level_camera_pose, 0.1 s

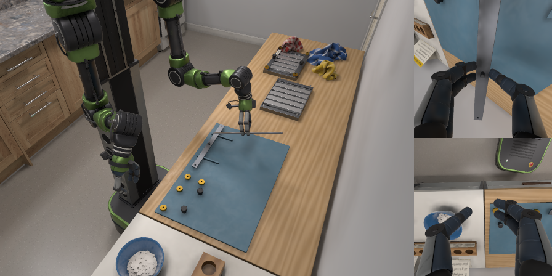R -276 869 671, 0 100 0, 38 0 93, 39, tips 0 -28 145, 12 27 147, -12 27 147. L 169 907 982, 4 77 -63, 36 58 73, 19, tips 0 18 145, 12 -18 147, -12 -18 147. Base. Camera 1904, 0 69 72, 100 0 0
R431717418500600500538500593039t500500500i500500500m500500500 L542727496504577437536558573019t500500500i500500500m500500500 B500500500

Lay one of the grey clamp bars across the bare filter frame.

Ri500499500 L553727500522573435504566575004t500486495i500513496m500513496
